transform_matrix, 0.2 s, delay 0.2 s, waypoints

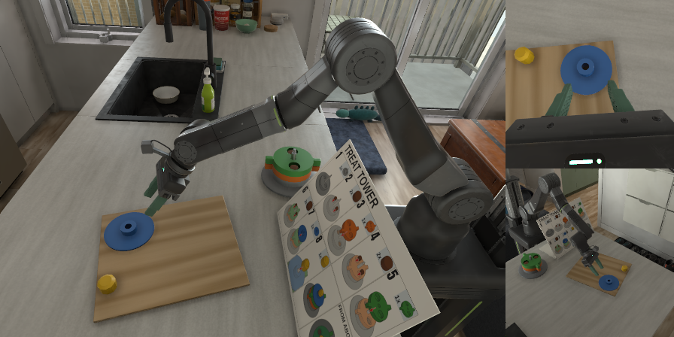R 789 -23 95, 58 17 -79, 28 -96 0, 56. Base. Camera 559 536 697, -3 -76 -65, -100 0 5
matrix: 0.763 0.279 0.583 0.789 0.224 -0.960 0.166 -0.023 0.607 0.004 -0.795 0.095; gripper: 0.056
base: 0.000 0.000 0.000

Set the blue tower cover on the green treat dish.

matrix: 0.764 0.183 0.618 0.843 0.141 -0.983 0.116 0.002 0.629 -0.002 -0.777 0.090
